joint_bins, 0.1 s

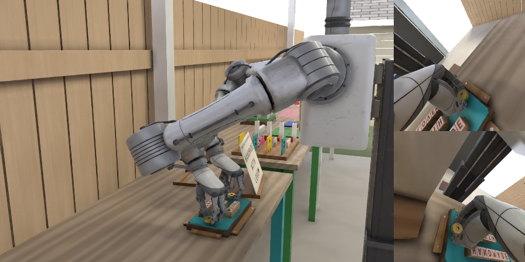R joints 75 42 -112 97 -58 55 64, 379 -108 45, 0 0 -100, -96 29 0, 21, tips 15 29 134, 25 67 136, 7 66 135, -11 46 60. L joints 56 33 -79 115 95 -99 -109, 381 96 44, -1 -1 -100, 93 -38 -1, 19, tips 16 -34 134, 27 -71 136, 7 -66 135, -11 -47 60. Torso joints 840. Base. Camera -23 1091 543, 40 -89 -21, -91 -41 -1

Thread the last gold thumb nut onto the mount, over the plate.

128 128 128 128 128 128 128 14 128 128 128 128 128 128 128 128 128 128 128 128 128 128 128 129 127 128 129 9 127 128 128 128 128 128 128 128 128 128 128 128 128 128 128 128
